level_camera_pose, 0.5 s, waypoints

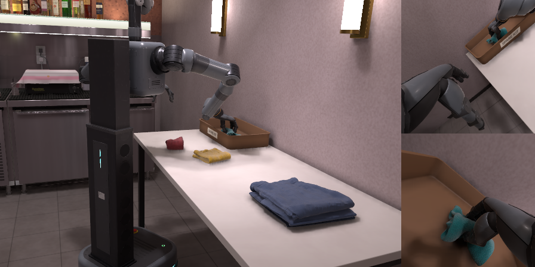R 192 531 2113, 17 98 7, 91 -18 38, 17, tips 11 30 123, 25 60 124, 6 65 124, -14 62 121. L -225 378 2270, -1 100 0, -95 0 -31, 96, tips 17 13 122, 29 -106 123, 6 -107 125, -18 -107 121. Base. Camera 1367, 1 25 97, 100 -4 0
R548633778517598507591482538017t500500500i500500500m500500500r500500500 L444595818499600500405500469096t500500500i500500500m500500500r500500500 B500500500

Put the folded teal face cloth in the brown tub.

R547633777505600502592495538002t507521493i499491497m500495498r500498499 L444595818499600501405499469096t500500501r500501500
